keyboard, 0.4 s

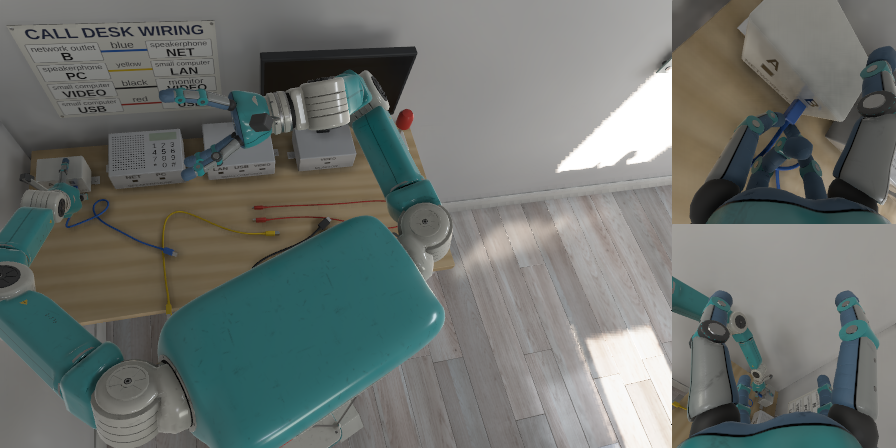R -137 566 410, -95 7 -30, -30 4 95, 126, tips 0 -73 123, 72 0 123, 0 72 123, -72 0 123. L -516 1157 601, -11 82 56, -18 -57 81, 63, tips 0 93 110, 8 0 124, 0 17 79, -8 0 124. Base. Camera 1196, 13 89 44, 99 -15 0

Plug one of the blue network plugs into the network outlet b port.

L> w1 x1 index -12 0 -8 ring 12 0 -9
